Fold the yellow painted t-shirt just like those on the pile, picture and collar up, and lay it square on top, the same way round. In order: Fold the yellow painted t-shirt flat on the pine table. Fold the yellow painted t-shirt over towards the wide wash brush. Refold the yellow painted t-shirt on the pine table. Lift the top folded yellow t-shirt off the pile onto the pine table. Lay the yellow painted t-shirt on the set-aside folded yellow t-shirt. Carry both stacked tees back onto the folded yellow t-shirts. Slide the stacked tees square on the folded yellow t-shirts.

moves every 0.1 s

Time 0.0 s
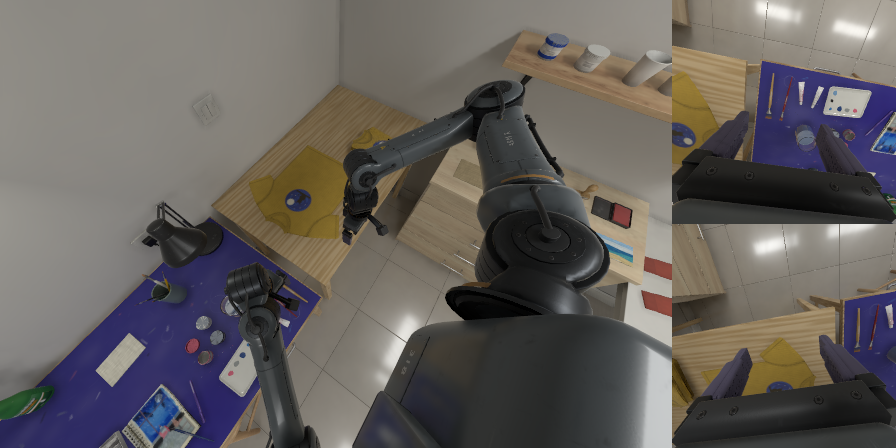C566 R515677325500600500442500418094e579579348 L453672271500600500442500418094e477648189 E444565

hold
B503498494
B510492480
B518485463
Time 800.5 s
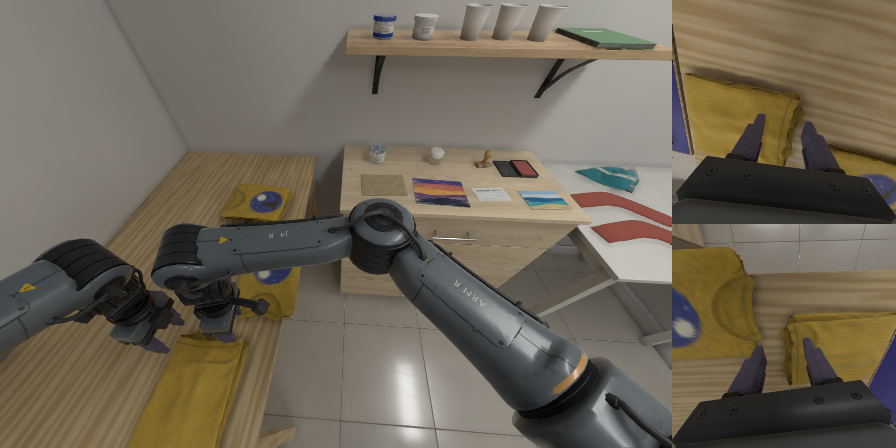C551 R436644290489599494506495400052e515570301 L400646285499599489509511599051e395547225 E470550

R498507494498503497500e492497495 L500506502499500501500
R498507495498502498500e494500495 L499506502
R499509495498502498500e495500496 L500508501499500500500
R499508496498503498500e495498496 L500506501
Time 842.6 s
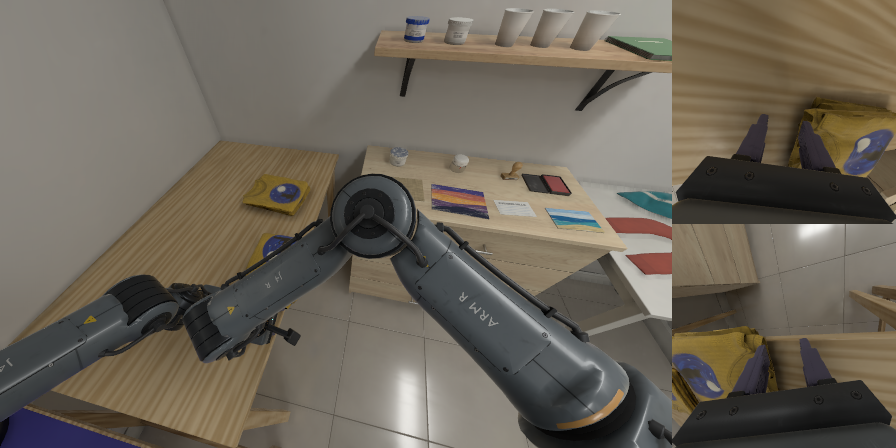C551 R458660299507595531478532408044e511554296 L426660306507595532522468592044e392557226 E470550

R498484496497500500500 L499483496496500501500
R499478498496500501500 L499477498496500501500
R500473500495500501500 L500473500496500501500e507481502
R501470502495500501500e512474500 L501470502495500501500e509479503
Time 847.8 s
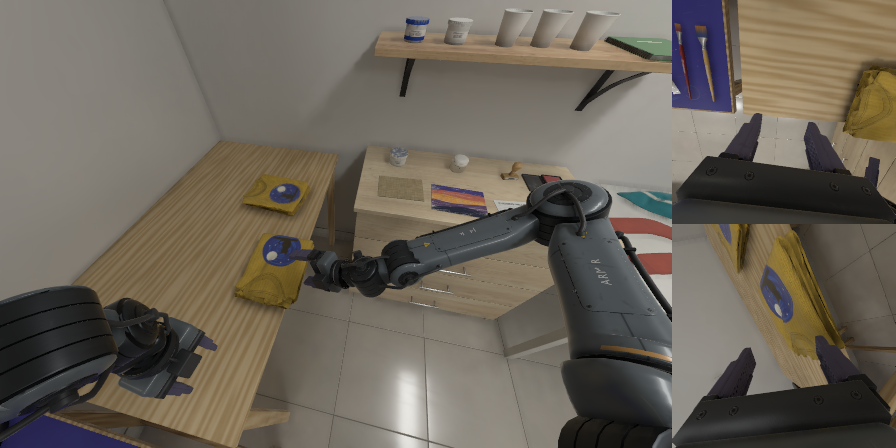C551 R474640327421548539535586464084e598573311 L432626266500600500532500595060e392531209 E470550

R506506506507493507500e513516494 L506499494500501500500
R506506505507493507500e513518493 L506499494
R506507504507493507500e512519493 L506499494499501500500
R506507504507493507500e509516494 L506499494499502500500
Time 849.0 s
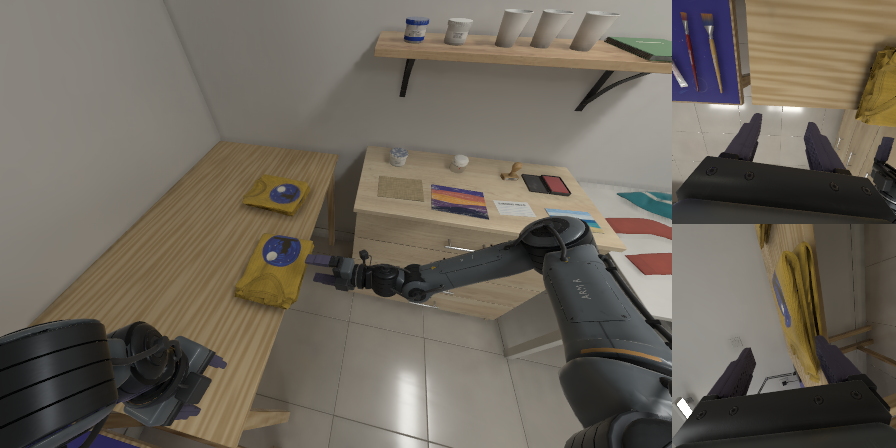C551 R480650332406519528517598490084e604589307 L439625259500600500535500594060e392530208 E470550

R502508502502499503500 L504500497500501500500
R503509502502499504500 L504500497
R503508501502498504500 L504500497
R502508501502498503500 L503500497
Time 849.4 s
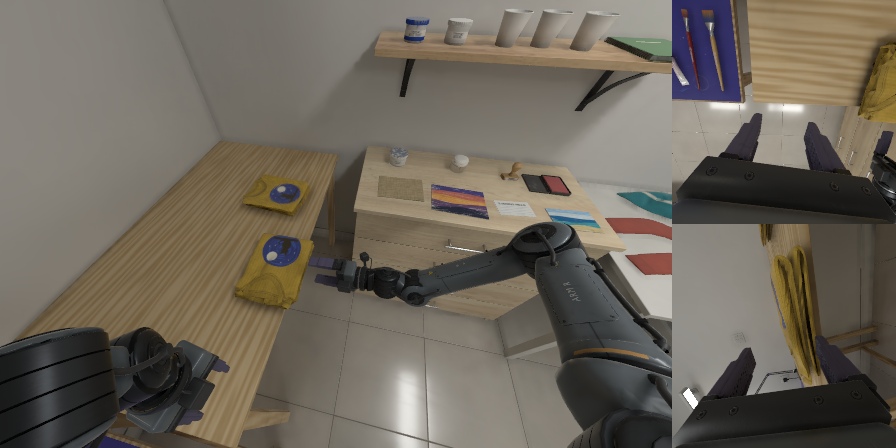C551 R482654332404513526512599494084e602593306 L441625258500600500536500593060e392530208 E470550

R501508501502499503500 L503500497500501500500
R502508501502499503500 L503499497
R502508501501498503500 L503499497
R502507501501498503500 L503500498
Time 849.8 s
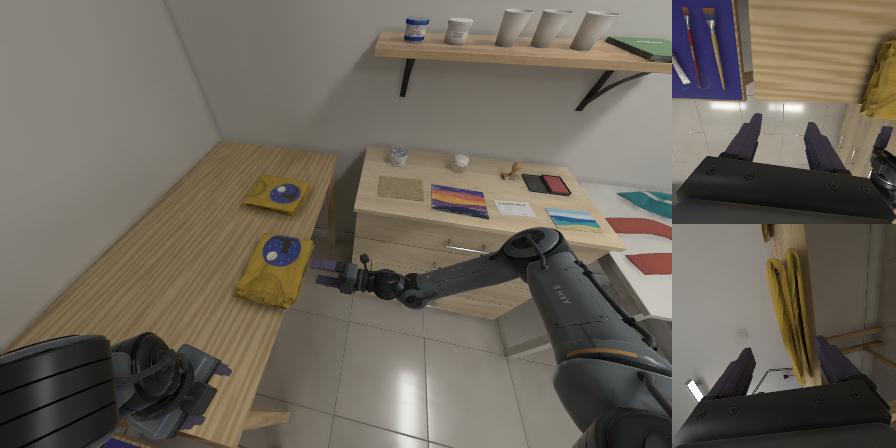C551 R482658333403508524508600497084e600597306 L442625256500600500537500593060e392530208 E470550

R501507501502499503500 L503500498
R501507501502499503500 L503500498
R501506500501499502500 L502500498500501500500
R501503500e495502501
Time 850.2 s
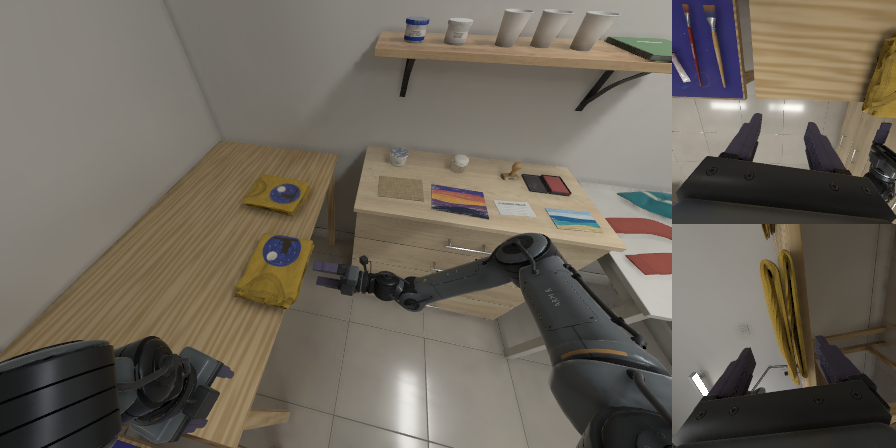C551 R483661333403504523504600499084e598601306 L444625255500600500538500593060e393530208 E470550

hold
L500500500
hold
hold
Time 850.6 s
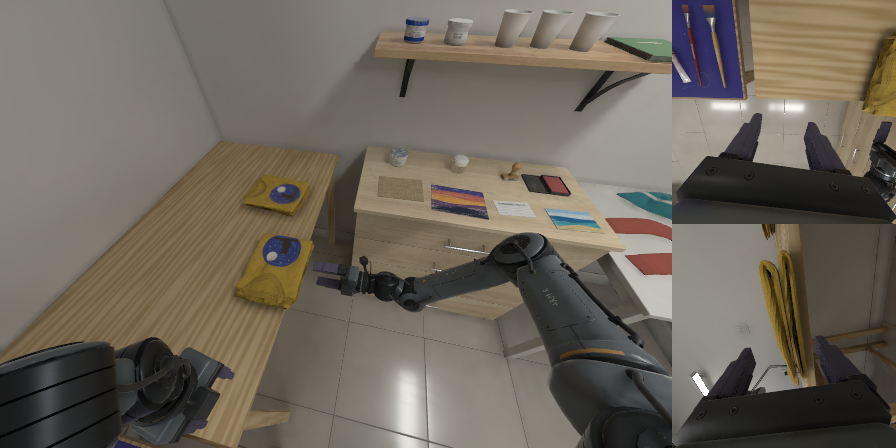C551 R483661333403504523504600499084e597601306 L444625255500600500538500593060e393530208 E470550

Re506507495
R499500501e513513489
Re518518484
Re515515486
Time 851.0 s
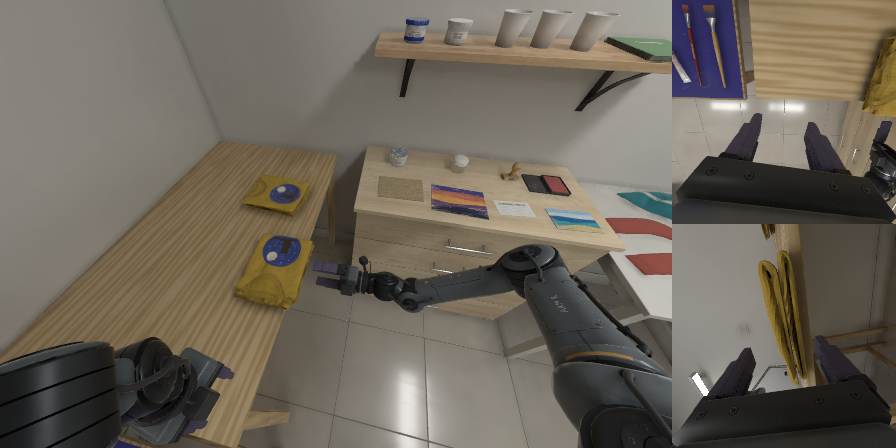C551 R483661333403504523504600499084e602605302 L444625255500600500538500593060e393530208 E470550

Re512513487
Re510514487
Re510514486
Re509514486
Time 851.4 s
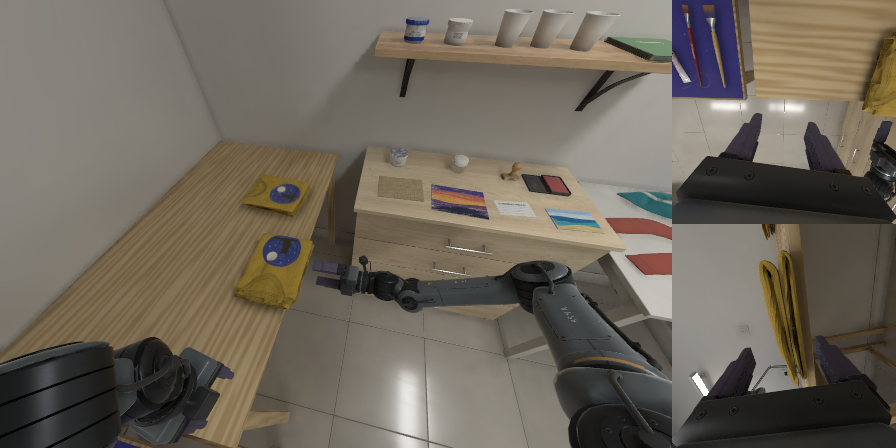C551 R483661333403504523504600499084e607611296 L444625255500600500538500593060e393530208 E470550

Re508514486
Re507514486
Re505514486
Re505515484
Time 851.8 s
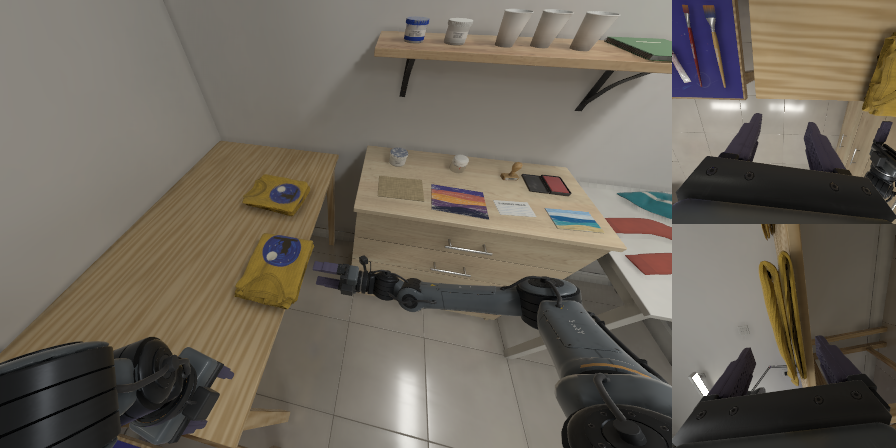C551 R483661333403504523504600499084e610617290 L444625255500600500538500593060e393530208 E470550

Re504516484
Re502516484
Re501516483
Re500517482
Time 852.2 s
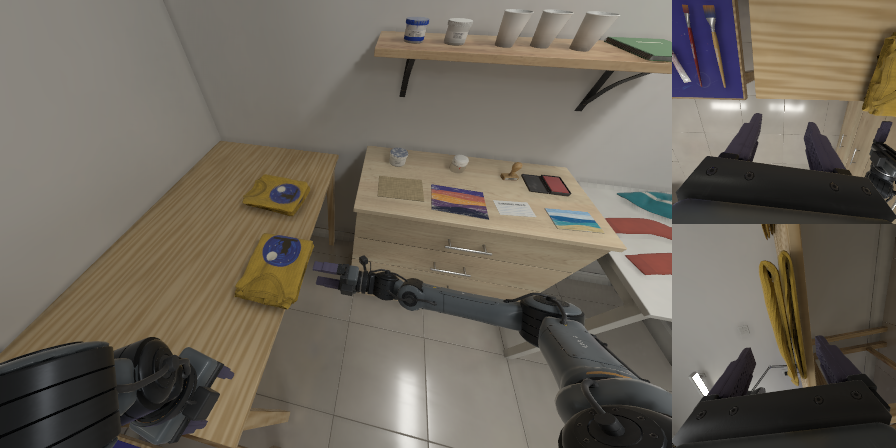C551 R483661333403504523504600499084e611624282 L444625255500600500538500593060e393530208 E470550

Re499517482
Re497518481
Re495518480
Re493519480
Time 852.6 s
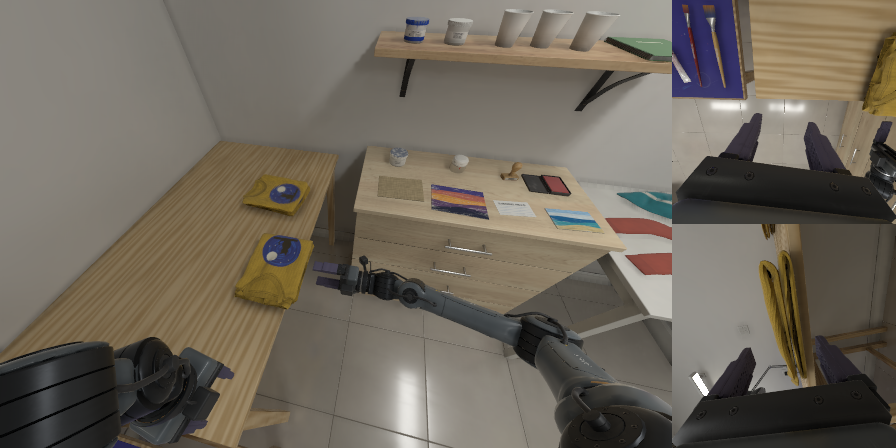C551 R483661333403504523504600499084e609632274 L444625255500600500538500593060e393530208 E470550

Re491519480
Re489519480
R500500500e488516482
Re493509490
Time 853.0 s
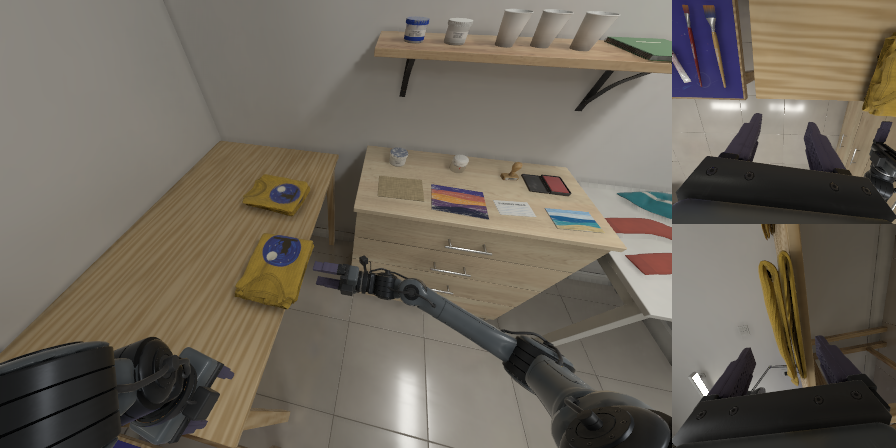C551 R483661333403504523504600499084e604640265 L444625255500600500538500593060e393530208 E470550

hold
hold
hold
R500500500
R501500500
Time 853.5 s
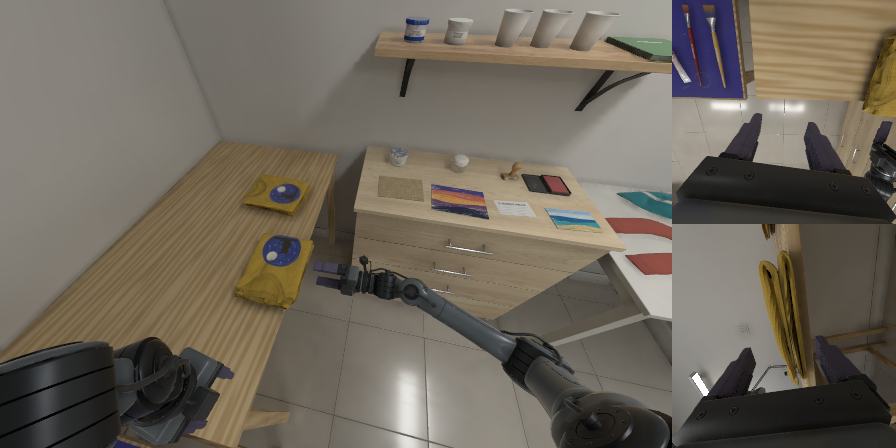C551 R483661333403504523504600499084e604641265 L444625255500600500538500593060e393530208 E470550

R502500500 B500500501
R504500501500501500500 B501500503
R505500501 B501501505
R506500501500501501500 B501501506
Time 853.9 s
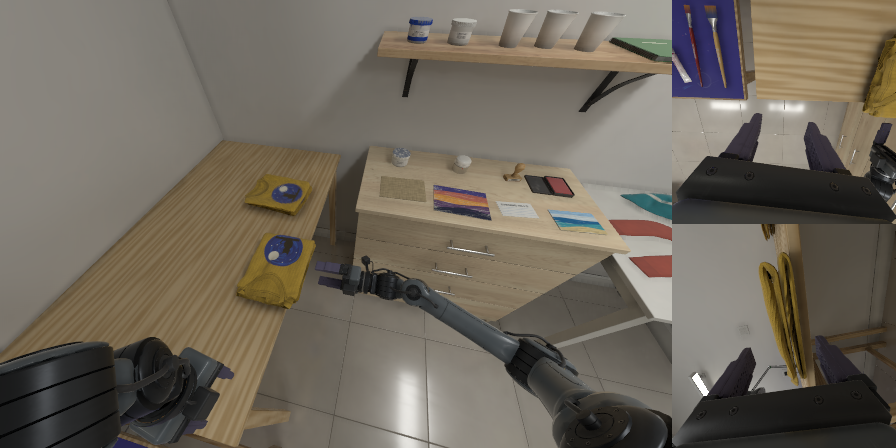C551 R485661333403504523504600499084e605640264 L444625255500600500538500593060e392530208 E470550

R508500501500502501500 B501501507
R511500501500502500500 B502501509
R513500501500502500500 B502501511
R514500502500502500500 B502501512
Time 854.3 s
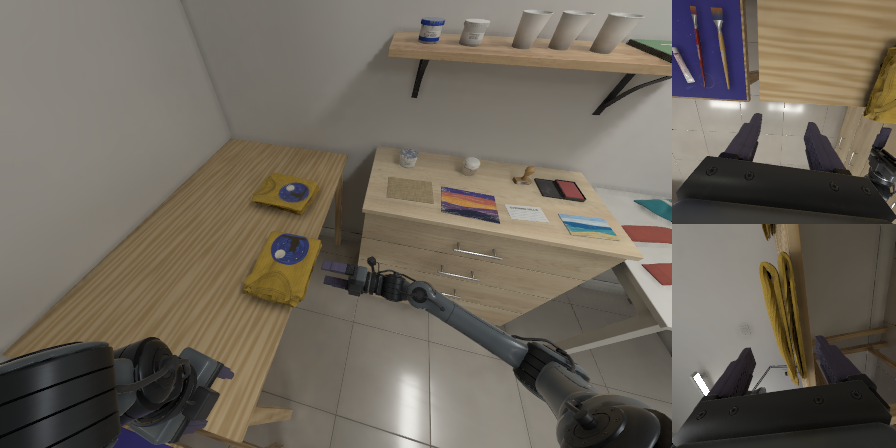C551 R490661334404503527503600499084e609640261 L444625255500600500538500593060e393530208 E470550

R515500502500503500500 B502502513
R517500502500503500500 B502502514
R518500501500503500500 B502502516
R520500502500504500500 B502502517
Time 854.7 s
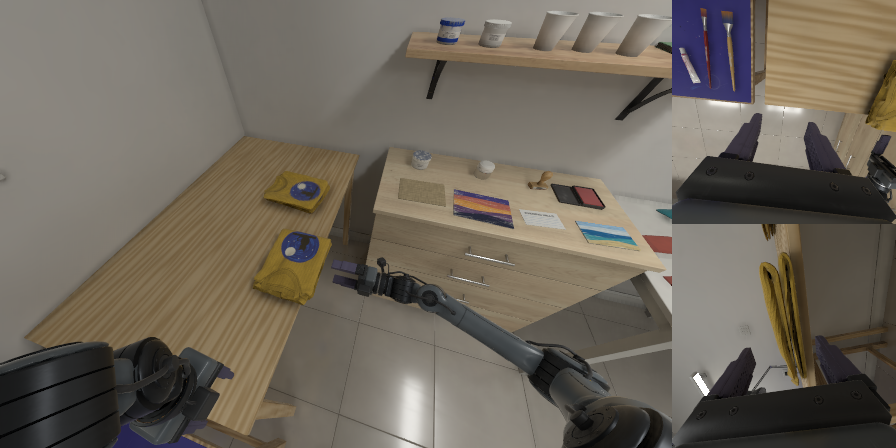C551 R498661334405503531503600499084e614638257 L444625255500600500538500593060e393530209 E470550

R521500502500504500500 B502503518
R523500501500504500500 B503503519
R523500500500504500500 B503503520
R524500501500504500500 B503503520
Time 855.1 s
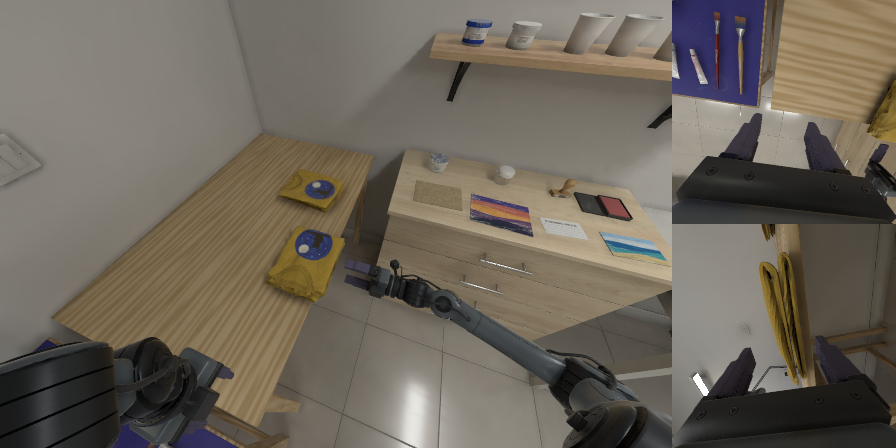C551 R508661335407504537503600499084e620635252 L444625255500600500538500593060e393530209 E470550

R525500501500504500500 B504503521
R526500499500504500500 B504502522
R526500499500505500500 B504502523
R527500498500505500500 B504503523
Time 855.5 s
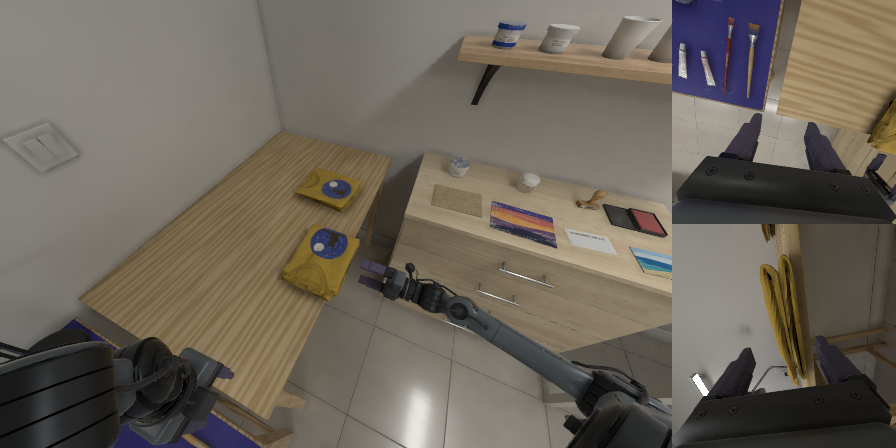C551 R520661334410504544504600498084e626631246 L444625255500600500538500593060e393530209 E470550

R527500497500505500500 B504503524
R527500497500505500500 B503503524
R528500496500505501500 B504503524
R528501495500505501500 B504503524
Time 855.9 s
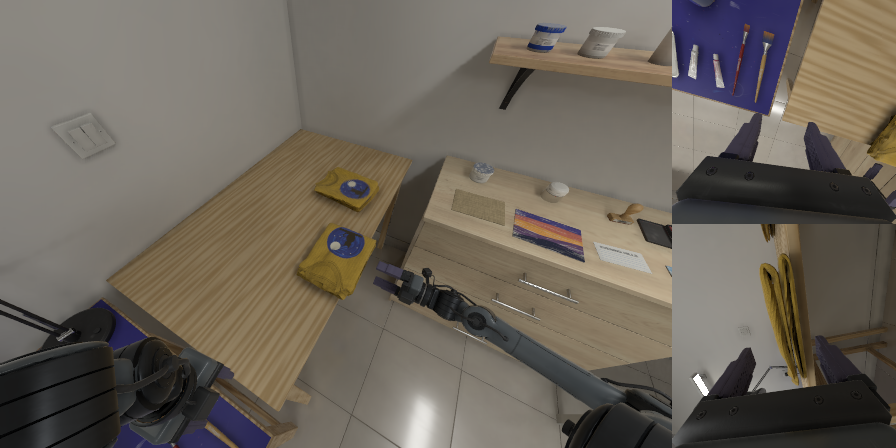C551 R532661332414504550503600498084e631626238 L444625255500600500538500593060e393530209 E470550

R527500495501505500500 B504503524
R527499495501505500500 B504503523
R527500494500505500500 B504502523
R526500494500504500500 B504502523
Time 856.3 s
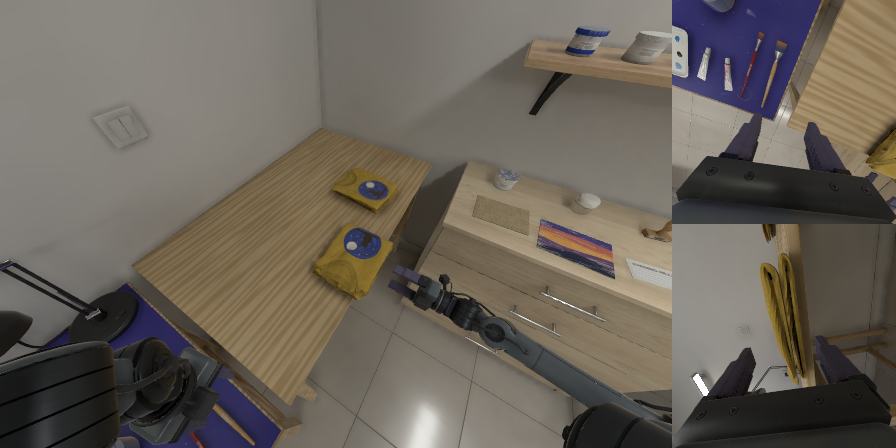C551 R544661329418504557503600498084e635621229 L444625255500600500538500593060e393530209 E470550

R525500494500504500500 B504503523
R524500493500505500500 B504503522
R523500492500505500500 B504502522
R523500492500504500500 B504502521
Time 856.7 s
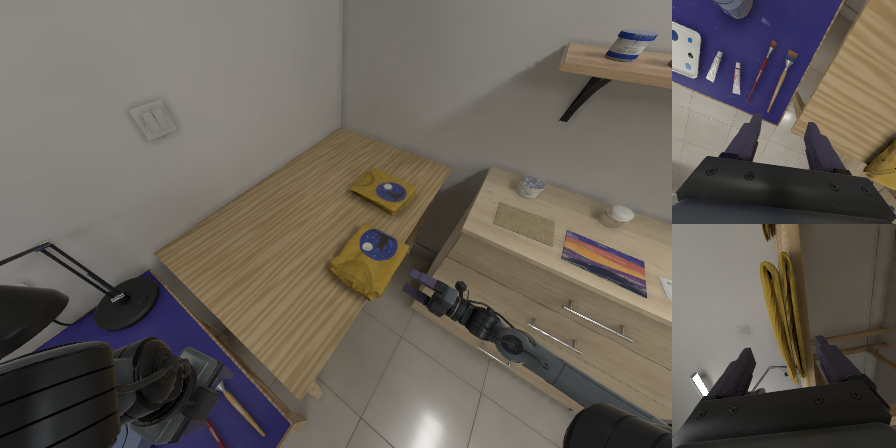C551 R555661326422504562503600498084e637617221 L444625255500600500538500593060e393530209 E470550

R522500494500504500500 B503502520
R520500493500504500500 B503502518
R518501492500503500500 B503502518
R518500493500503501500 B503502517
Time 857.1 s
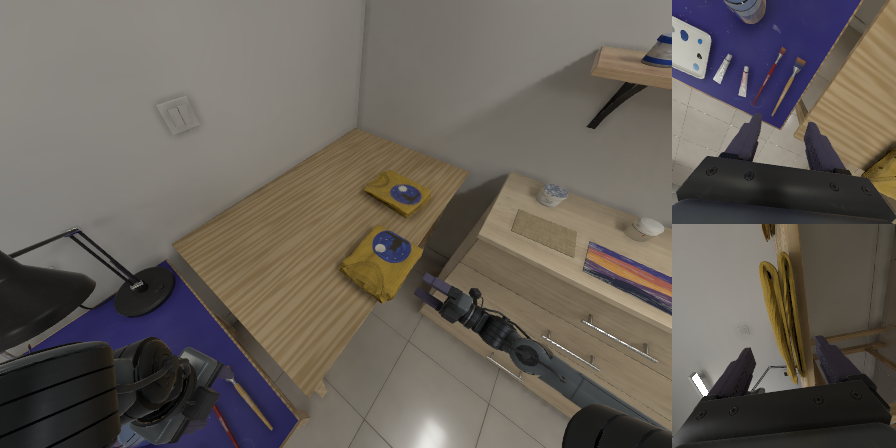C551 R564661323425504566503600497084e638613215 L444625255500600500538500593060e393530209 E470550

R516500494500503501500 B503502516
R515500493500503500500 B503502514
R514500494500503500500 B502501513
R512500494500503500500 B502501512
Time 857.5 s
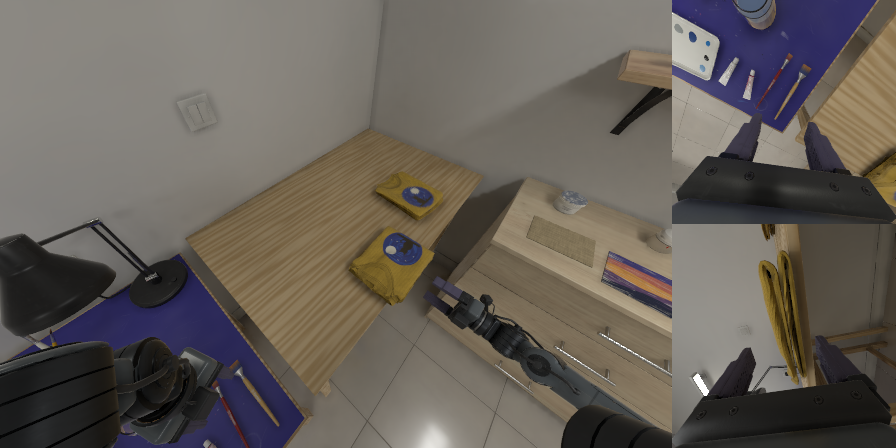C551 R570661320428504570502600497084e638611210 L444625255500600500538500593060e393530208 E470550

R511500495 B502501510
R509500496500502500500 B502501509
R508500497 B501501507
R506500497500501500500 B501501506
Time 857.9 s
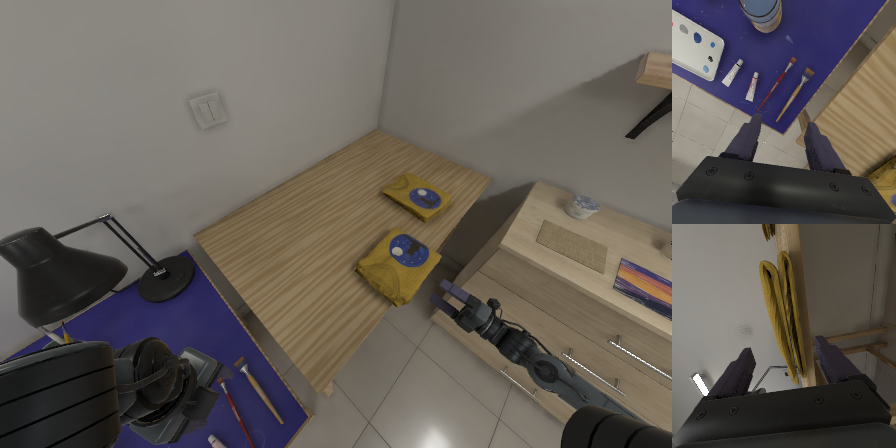C551 R574661318430504571502600497084e637609207 L444625255500600500538500593060e393530208 E470550

R505500498 B500500504
R503500499 B500500503
hold
hold
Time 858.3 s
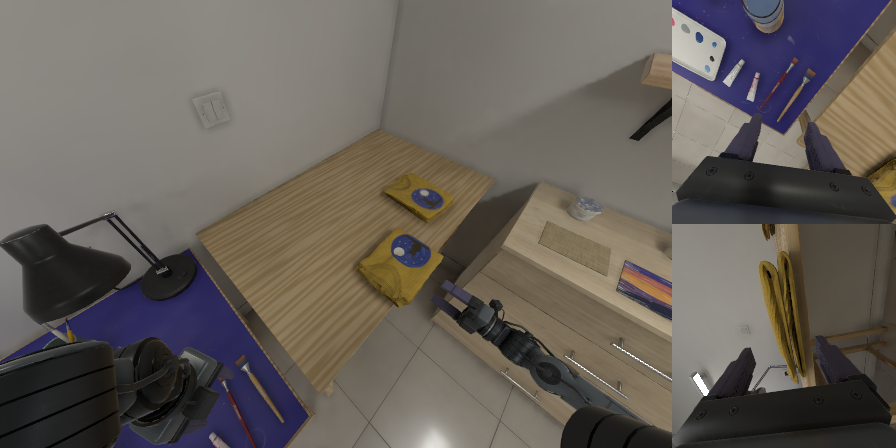C551 R575661317430504572502600497084e637609206 L444625255500600500538500593060e393530208 E470550

R497501503
R495501506501500501500
R493501508
R492501509
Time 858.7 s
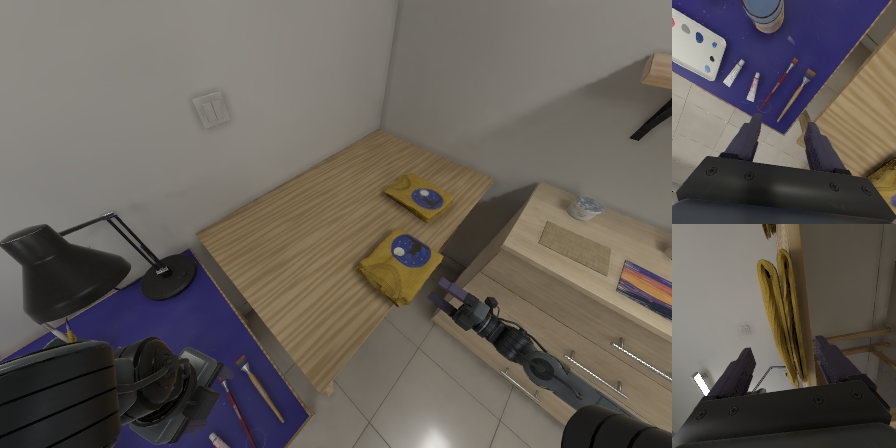C551 R573661320430502572501600498084e637611208 L444625255500600500538500593060e393530208 E470550

R492502509501500501500
R492502509
R491501509501500501500
R492501508
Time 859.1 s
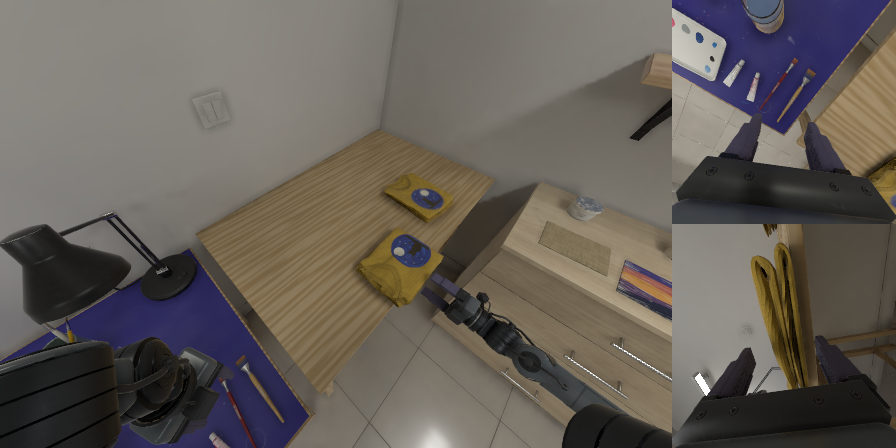C551 R570662324430500572500600500084e635615211 L444625255500600500538500593060e393530208 E470550

R493501508
R493501507
R493501506
R494501506
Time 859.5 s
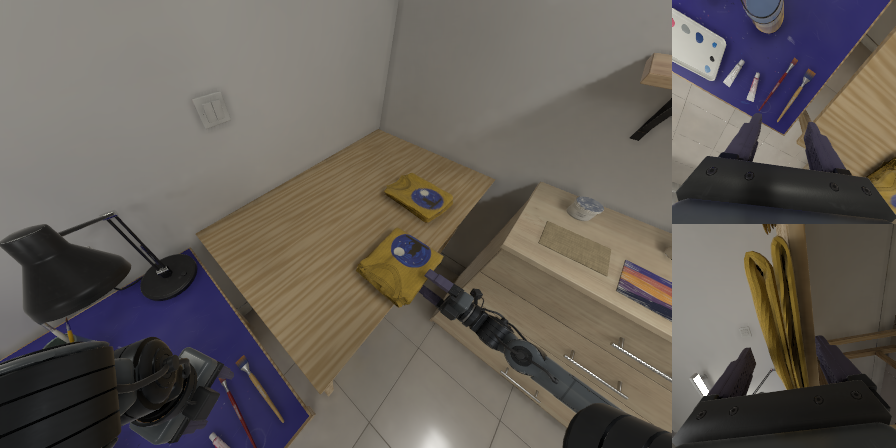C551 R566663327430500572500600500084e634618214 L444625255500600500538500593060e393530208 E470550

R495500505
R496500504500500500490
R497501502
R499501500500500500480
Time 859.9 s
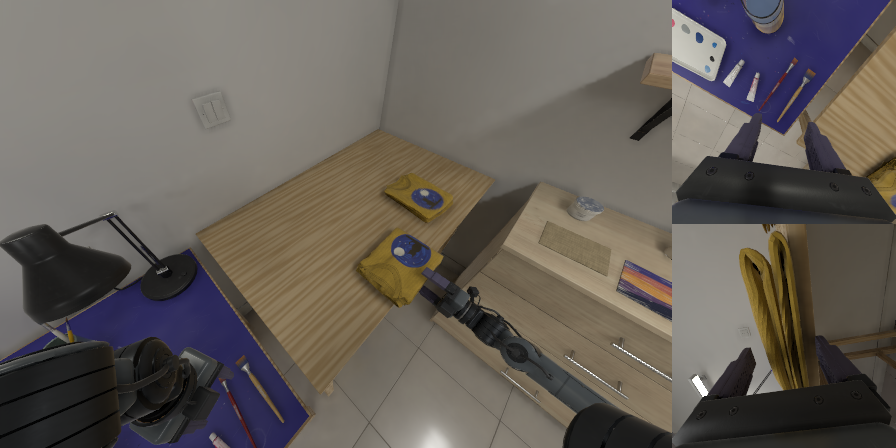C551 R565663329430500572500600500079e634619216 L444625255500600500538500593060e393530208 E470550

R500502500
R500502500500500500483
R500502500
R500502500500500500490
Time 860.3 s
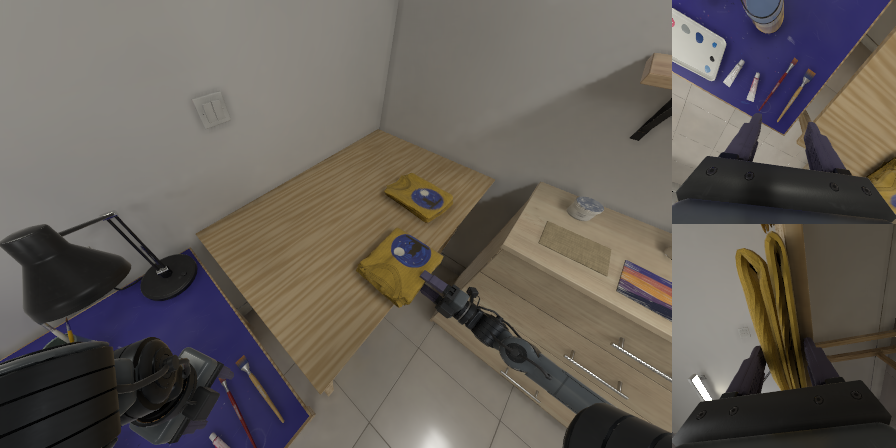C551 R565664329430500572500600500048e634620216 L444625255500600500538500593060e393530208 E470550

R500503500
R500503500500500500492
R500503500
R500502500500500500491
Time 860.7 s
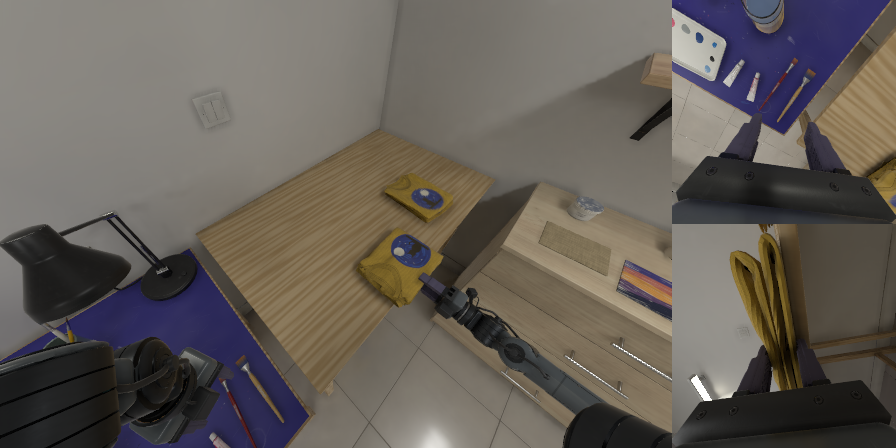C551 R565665329430500572500600500037e633620216 L444625255500600500538500593060e393530208 E470550

R500502500
R500503500500500500470
hold
R500503500
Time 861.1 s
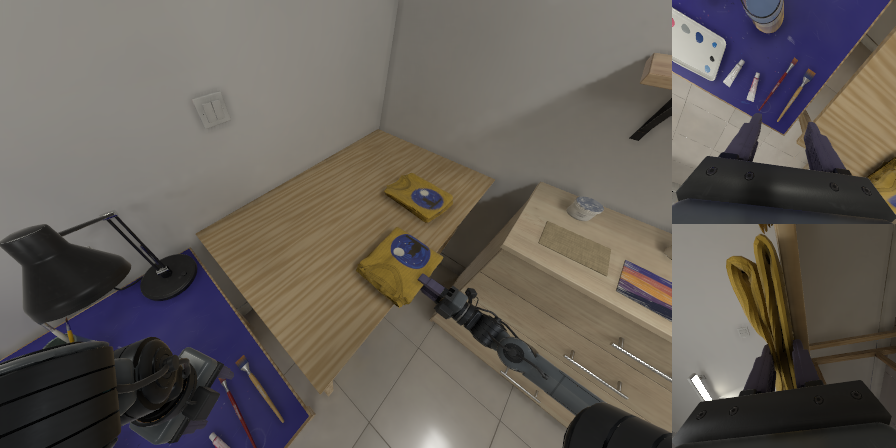C551 R565665329430500572500600500027e633621216 L444625255500600500538500593060e393530208 E470550

hold
R500503500
R500503500
hold
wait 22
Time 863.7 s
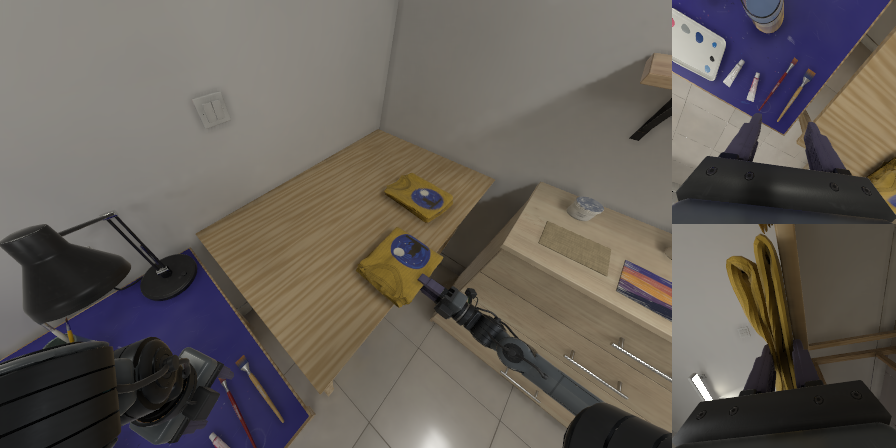C551 R565666329430499572499600501027e633621217 L444625255500600500538500593060e393530208 E470550

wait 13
R500501500
R500499500
R500497500
R500496500
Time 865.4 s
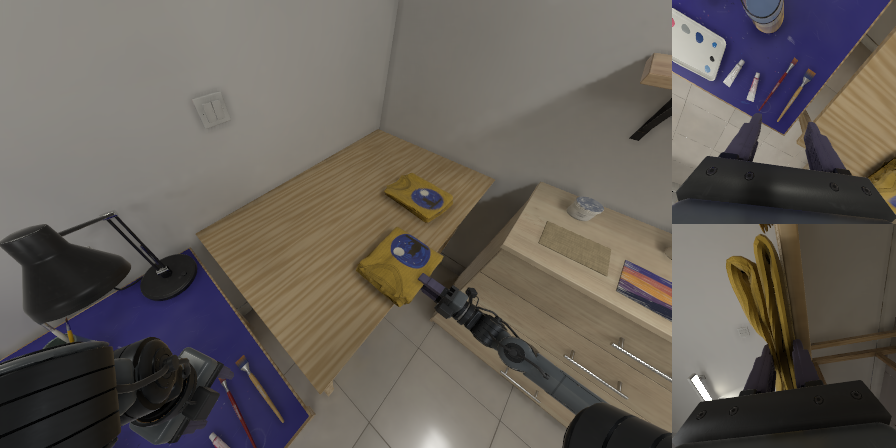C551 R565665329430500572500600500027e633620216 L444625255500600500538500593060e393530208 E470550

R500495500
R500495500
R500494500
R500494499
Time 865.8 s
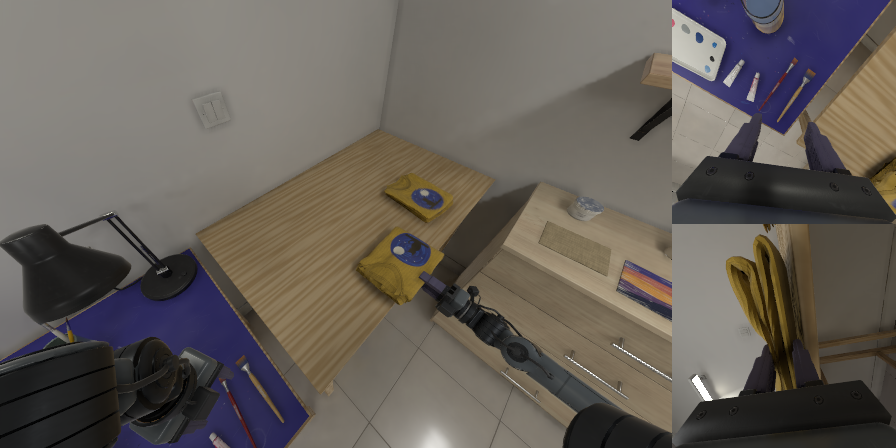C551 R565662329430500572500600500027e634619216 L444625255500600500538500593060e393530208 E470550

R500495499
R501495499
R501495499
R501495499
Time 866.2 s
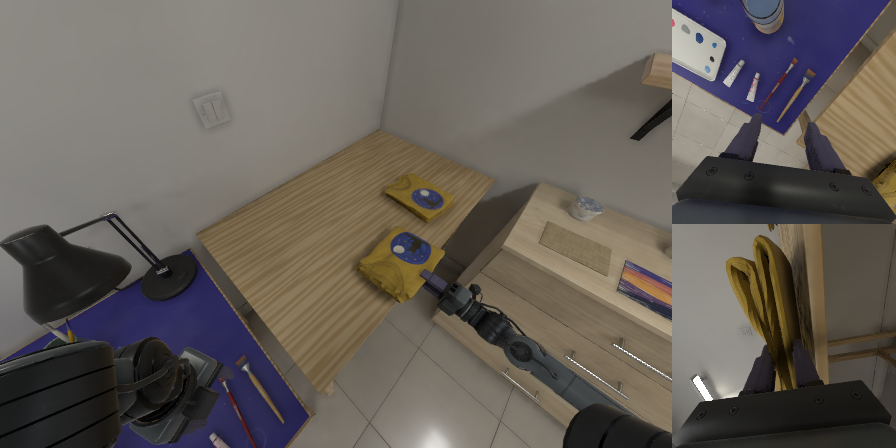C551 R564659329430501572500600499028e635618215 L444625255500600500538500593060e393530208 E470550

R501496499
R501497498
hold
hold
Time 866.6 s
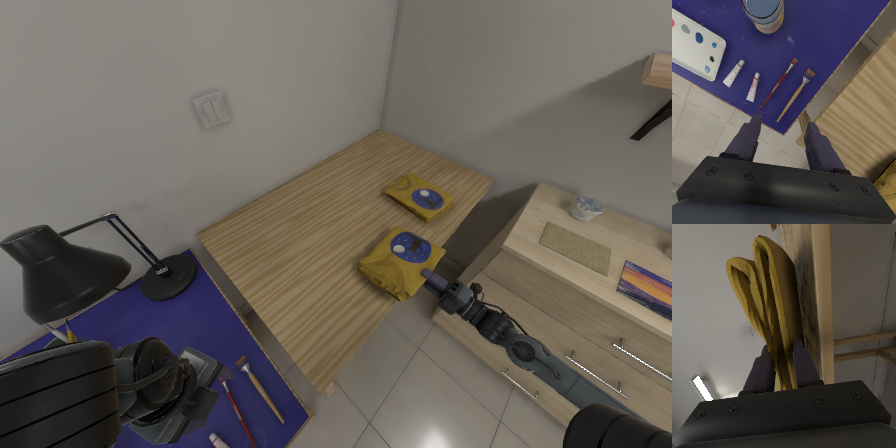C551 R564657329430501572500600499028e636617215 L444625255500600500538500593060e393530208 E470550

hold
R501501499
hold
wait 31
R501503498
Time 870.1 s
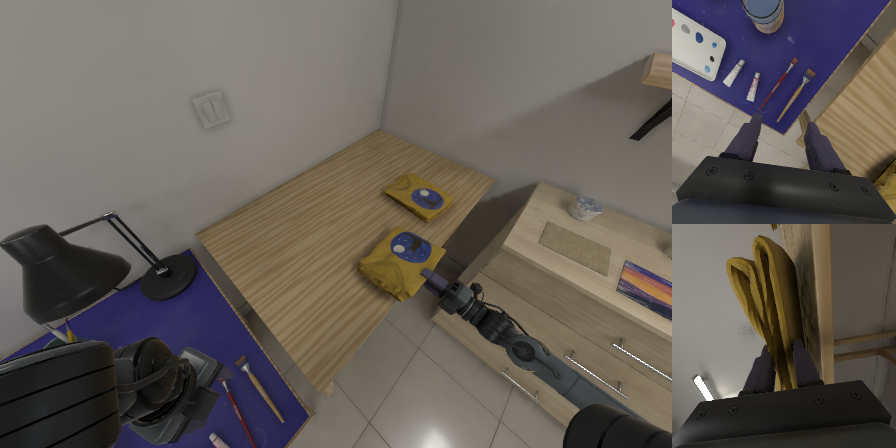C551 R564657329430501572500600499028e636617215 L444625255500600500538500593060e393530208 E470550

R502504498
R503505497
R503506497
R503506496
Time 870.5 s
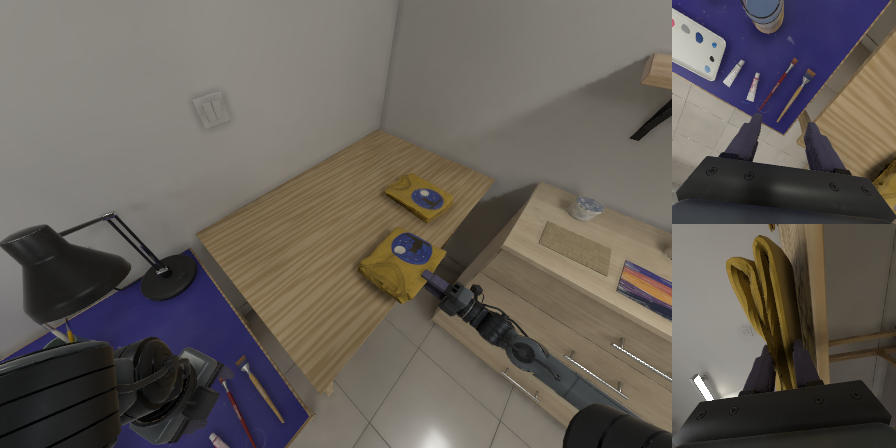C551 R565658328430500572500600500028e635617215 L444625255500600500538500593060e393530208 E470550

R503506496
R504507496
R504507496
R504507496
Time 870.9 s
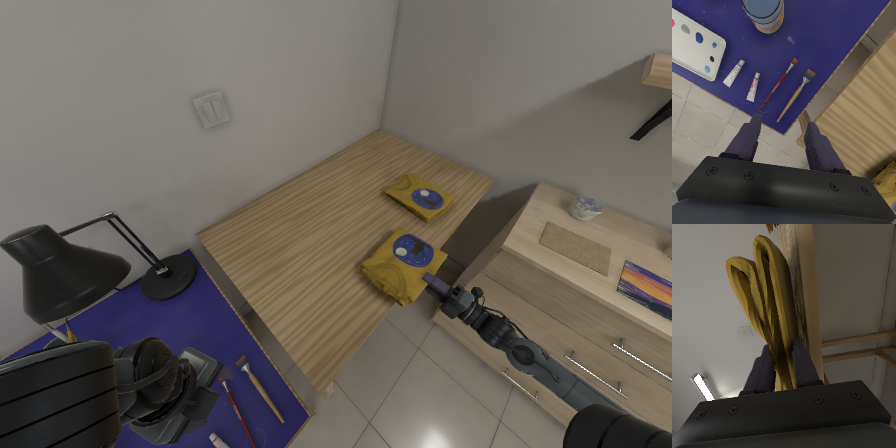C551 R566661327430500572500600500027e635617214 L444625255500600500538500593060e393530208 E470550

R504507496
R504507496
R504507496
R504506496
